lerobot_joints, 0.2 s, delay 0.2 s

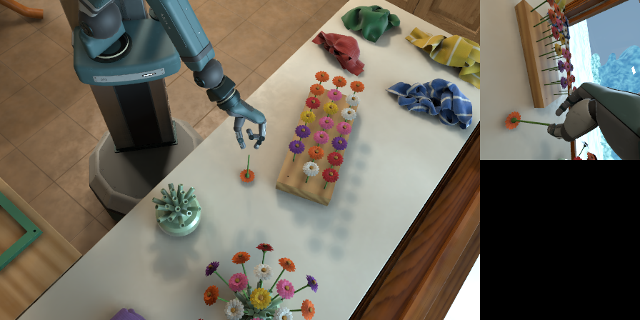R joints -46 21 128 -15 -45, 430 360 161, 50 -10 -86, 18 98 -1, 11, tips 15 29 125, 15 65 126, 6 43 74. Torso joints 618. Base. Camera 1047 192 1177, -49 11 -87, 18 98 3
{"j1.pos": -45.6, "j2.pos": 21.2, "j3.pos": 128.0, "j4.pos": -15.4, "j5.pos": -44.7, "grip.pos": 11, "thumb_x.pos": 14.7, "thumb_y.pos": 28.7, "thumb_z.pos": 124.6, "index_x.pos": 15.1, "index_y.pos": 65.4, "index_z.pos": 125.7, "middle_x.pos": 6.3, "middle_y.pos": 43.5, "middle_z.pos": 74.0, "t1.pos": 617.9, "forward.pos": 0.0, "left.pos": 0.0, "turn_left.pos": 0.0}

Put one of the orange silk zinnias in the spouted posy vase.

{"j1.pos": -44.8, "j2.pos": 24.3, "j3.pos": 126.9, "j4.pos": -17.3, "j5.pos": -44.9, "grip.pos": 11, "thumb_x.pos": 14.6, "thumb_y.pos": 28.2, "thumb_z.pos": 124.6, "index_x.pos": 14.9, "index_y.pos": 65.6, "index_z.pos": 125.6, "middle_x.pos": 6.3, "middle_y.pos": 43.4, "middle_z.pos": 74.0, "t1.pos": 617.9, "forward.pos": 0.0, "left.pos": 0.0, "turn_left.pos": 0.0}
